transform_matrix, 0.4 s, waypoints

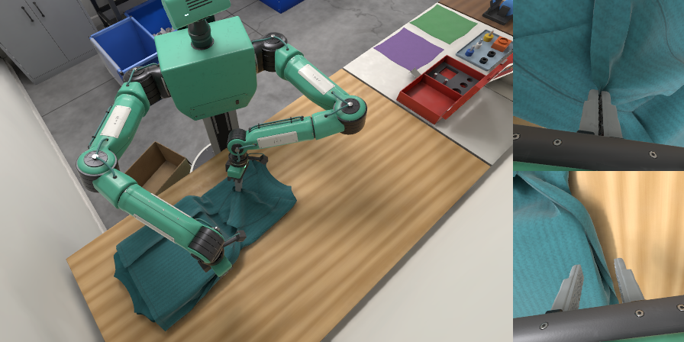R 729 -151 944, 1 -1 -100, 92 38 0, 40. L 448 -20 880, 29 -18 -94, 80 -50 34, 2. Base. Camera 1004 -48 1900, -51 9 -86, 29 95 -7
right matrix: -0.384 0.923 0.007 0.729 0.923 0.384 -0.010 -0.151 -0.012 0.002 -1.000 0.944; gripper: 0.040
left matrix: 0.532 0.795 0.290 0.448 0.847 -0.499 -0.184 -0.020 -0.002 0.343 -0.939 0.880; gripper: 0.002
base: 0.000 0.000 0.000

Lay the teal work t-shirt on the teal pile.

right matrix: -0.384 0.923 0.007 0.741 0.923 0.384 -0.010 -0.165 -0.012 0.002 -1.000 0.939; gripper: 0.032
left matrix: 0.526 0.802 0.282 0.448 0.850 -0.496 -0.177 -0.020 -0.003 0.333 -0.943 0.880; gripper: 0.001
